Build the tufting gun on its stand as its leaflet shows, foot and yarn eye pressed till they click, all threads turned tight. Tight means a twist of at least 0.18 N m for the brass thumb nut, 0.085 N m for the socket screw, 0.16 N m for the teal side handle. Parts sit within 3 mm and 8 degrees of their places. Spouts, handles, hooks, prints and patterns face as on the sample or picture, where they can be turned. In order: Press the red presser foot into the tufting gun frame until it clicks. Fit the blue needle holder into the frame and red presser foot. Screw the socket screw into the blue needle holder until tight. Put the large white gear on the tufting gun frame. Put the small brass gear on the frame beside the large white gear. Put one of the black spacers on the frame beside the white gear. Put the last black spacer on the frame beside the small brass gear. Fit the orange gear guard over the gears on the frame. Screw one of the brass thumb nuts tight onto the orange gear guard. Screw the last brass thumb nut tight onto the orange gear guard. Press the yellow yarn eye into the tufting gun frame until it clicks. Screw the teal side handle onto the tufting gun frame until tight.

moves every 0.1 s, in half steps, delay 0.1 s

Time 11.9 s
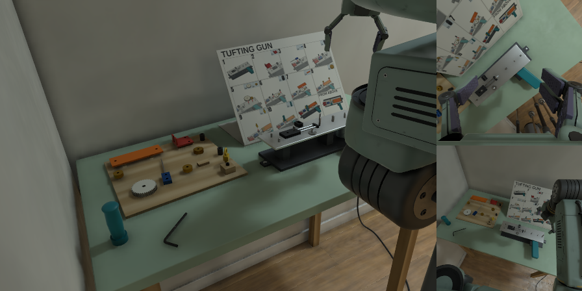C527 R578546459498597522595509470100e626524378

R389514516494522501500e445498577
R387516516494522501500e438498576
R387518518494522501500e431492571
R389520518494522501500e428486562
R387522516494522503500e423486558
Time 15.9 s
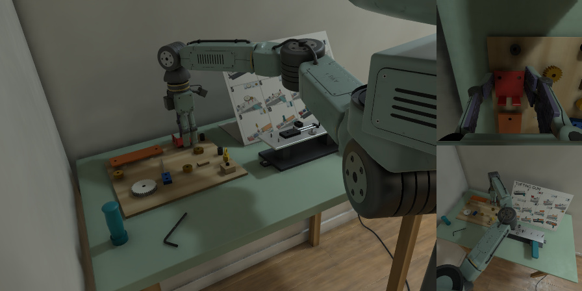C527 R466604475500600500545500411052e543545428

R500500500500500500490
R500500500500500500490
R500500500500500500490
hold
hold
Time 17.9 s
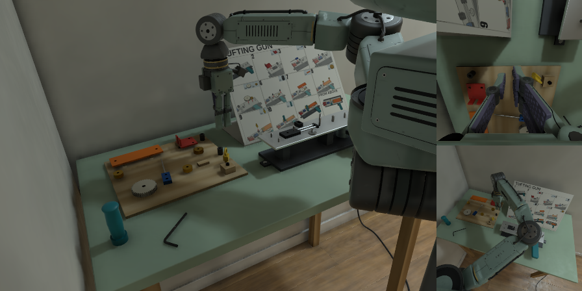C527 R494587458500600500544500410008e577532422

R485502509500500500540
R465504520500500500540
R441510533500502500540
R424516544500502500540e414514519
R417524547502502500540e404518517
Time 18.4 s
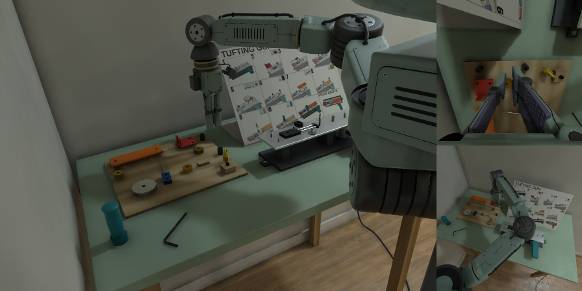C527 R486588463500600499544499410014e569534425

R421532545502502502540e409522512
R439536533502500502537
R459534523
R478528512
R489520506
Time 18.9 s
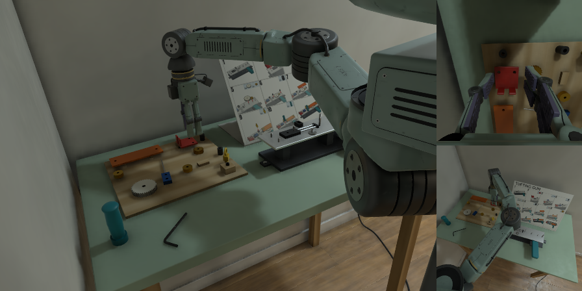C527 R470596472500600499543499410059e549540427

R496514503
R500510502
R500506500
R500502500
hold
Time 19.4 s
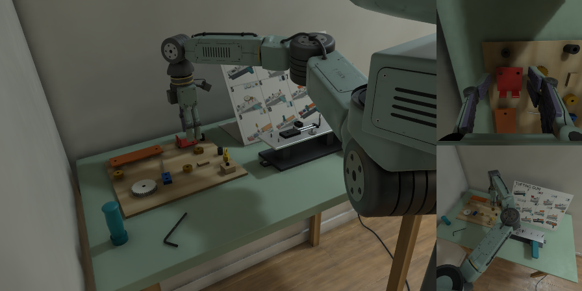C527 R469599472500600500543500410064e548542428

hold
R500510500
R500520500
R502524500
R502518502
R500512500
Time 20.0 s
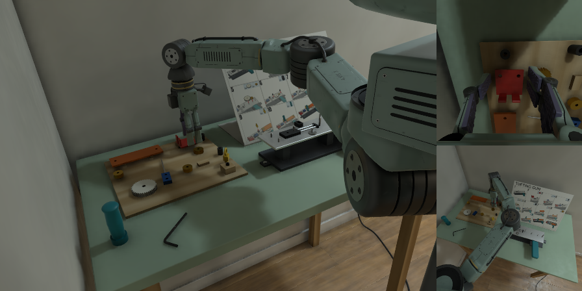C527 R469603473500600500543500410064e548544428

hold
hold
R500500500500502500460
R500500500500502500460
R500500500500500500460
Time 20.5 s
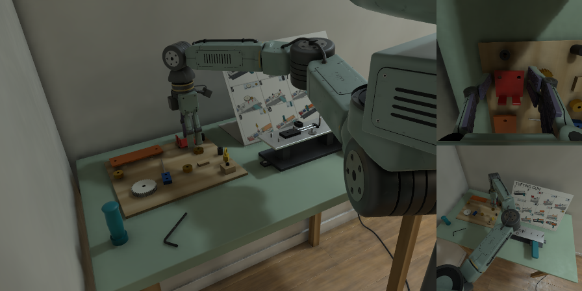C527 R469604473500600500543500409061e548545428

R500500500500500500460
R500500500500500500460
R500500500500500500490
R500500500500500500490
R500500500500500500490
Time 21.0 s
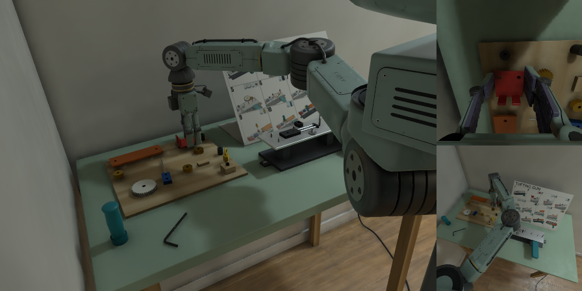C527 R469604473500600500543500410051e548545428

hold
hold
R502482500e500486498
R509464494e508474497
R531448482e537464493
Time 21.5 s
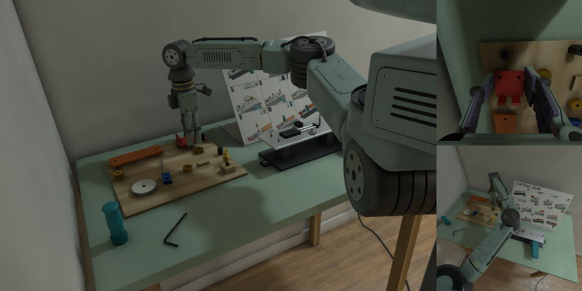C527 R469602472500600500543500410051e548544428

R555442468
R576448458
R589458450
R596468444e605474475
R598474444e604474467
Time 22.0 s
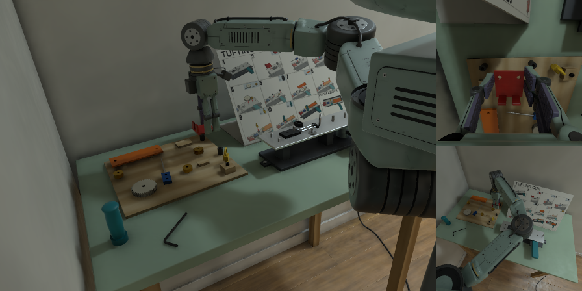C527 R487589463500600501543501410051e566536425

R600480444e603480461
R598484444e598486456
R599490442e599490450
R598492444e594492445
R585496452
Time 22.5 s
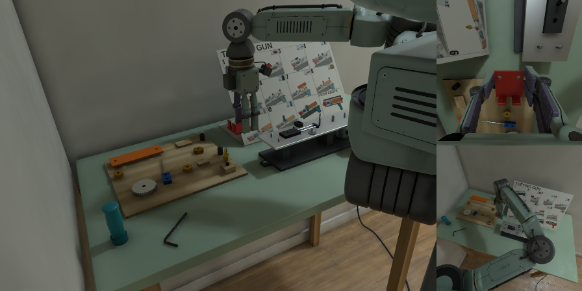C527 R513585448500600501543501410051e594530415

R570500459
R550502471
R533504482
R520504488
R515504491
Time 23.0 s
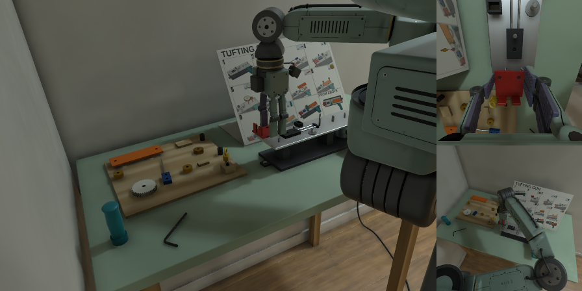C527 R527585440500600500543500410051e609532404

R509504496
R506504497e503496495
hold
hold
hold
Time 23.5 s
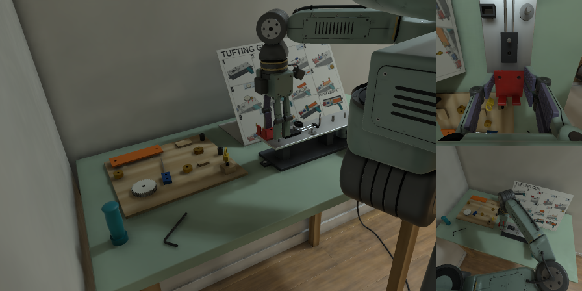C527 R529586439500600500543500410051e611532403

R500502502
R502504502
R502508500
R502508500
R500508500
R500510500
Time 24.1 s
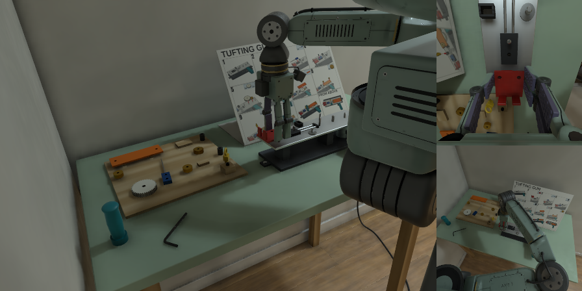C527 R529588439500600500543500410051e612532403

R500510500
R500510500
R500508500
R500510500
R500510500
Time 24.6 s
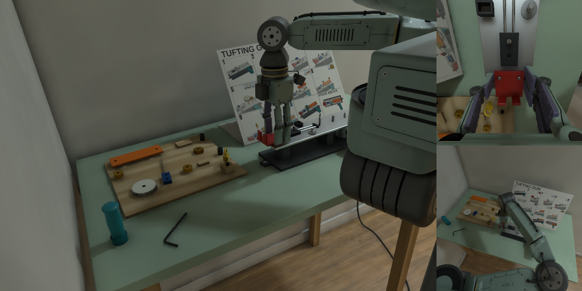C527 R529590439500600500543500410051e612534403

R500512500
R500516500
R500520500
R500524500
R500528500
R500528500
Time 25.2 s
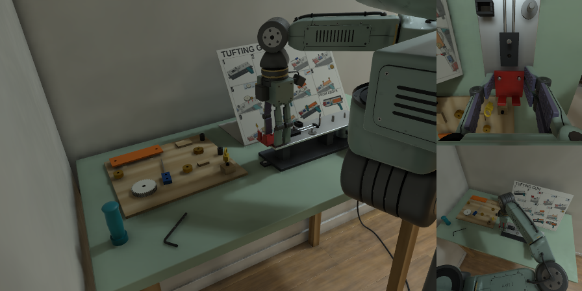C527 R529591439500600501543501410051e612534403

Re500502500
hold
hold
hold
R500516500
R500506500
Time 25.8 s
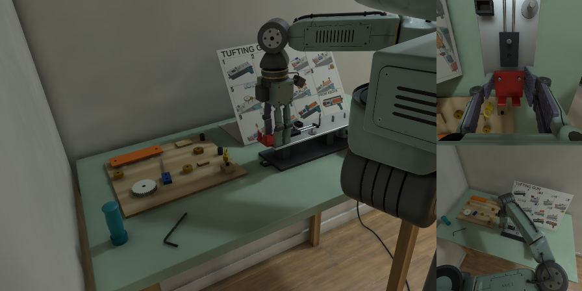C527 R529591439500600501543501410051e612534403

R500502500
R500498500
hold
R500496500
hold
hold
R500500500500500500500
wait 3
R500500500500500500510
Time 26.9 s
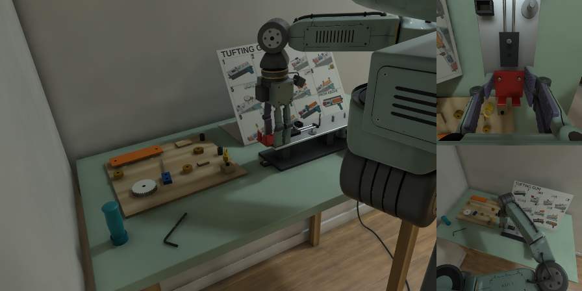C527 R529591439500600501543501410051e612534403

R500500500500500500509
hold
hold
R500492500
R498474500498500498500
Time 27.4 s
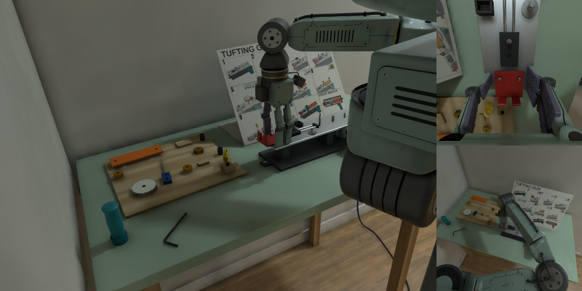C527 R529591439500600501543501410060e612534403

R489456498498506498467
R471450495500520500500
R447454489500536500500
R422462485500554500500e440478537
R405472482500564500500e427488547
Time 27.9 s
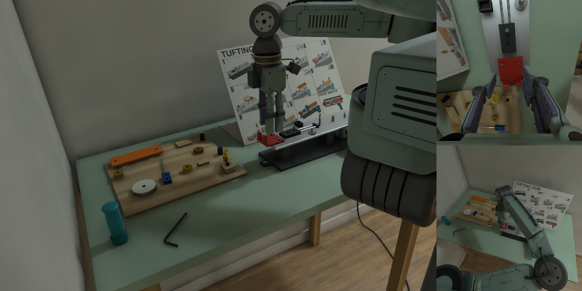C527 R523581438500600500530500404042e607528405

R399484479500570500500e419494549
R395492478500572500500e415494546
R395500480500572500500e412500542
R397506480500572502500e411506538
R399514479502572502500e411516536
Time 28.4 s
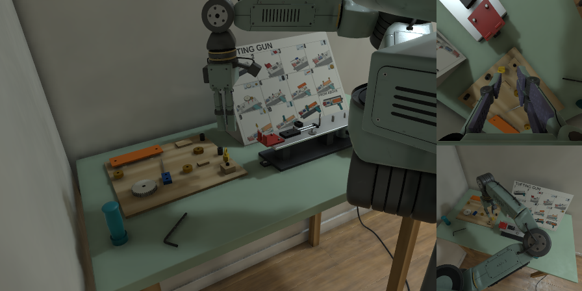C527 R497577432501600499468500405027e585526417

R397522480502572502500e408510529
R395532480500572502500e404508521
R401544481500570502500e408524520
R407558482500566502500e412530518
R422568485500554502500
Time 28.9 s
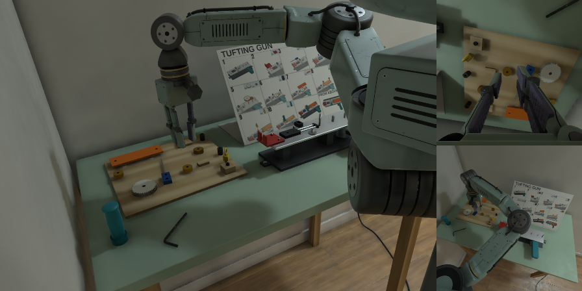C527 R470584427501600500417500444027e560529424

R450564491500536502500
R473556495500520502500
R487542498500510502500
R494530499
R498516500500502502500
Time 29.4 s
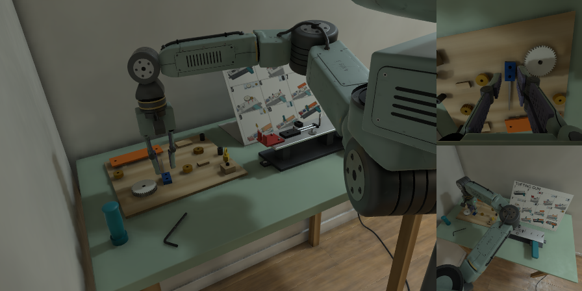C527 R457599424500600500404500471027e547536426

R500510500
hold
R502502500
hold
hold
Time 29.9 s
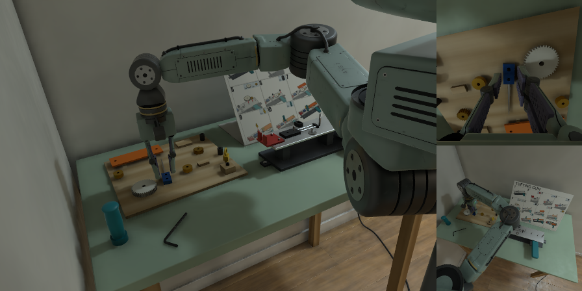C527 R457601424500600500404500472027e547538427

R498508511
R497514519e492500499
R497522515e494504501
R497520505
R500514500
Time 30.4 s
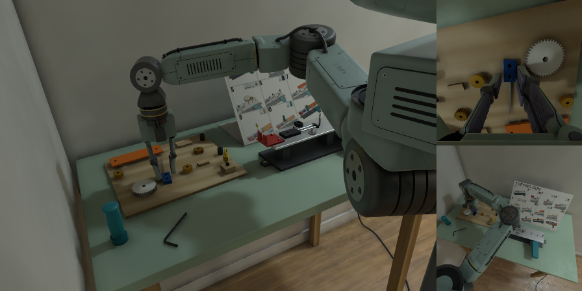C527 R456604427500600500404500472027e547538427

hold
hold
R500500500500498500473
hold
hold
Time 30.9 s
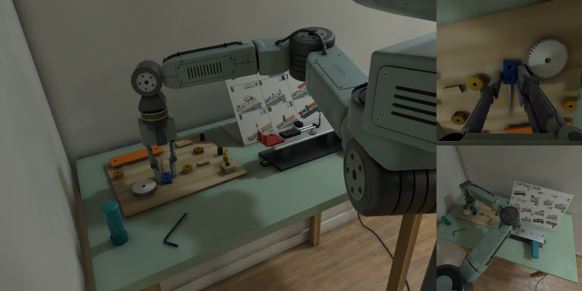C527 R456606427500600500404500471026e547539427

hold
hold
hold
hold
hold
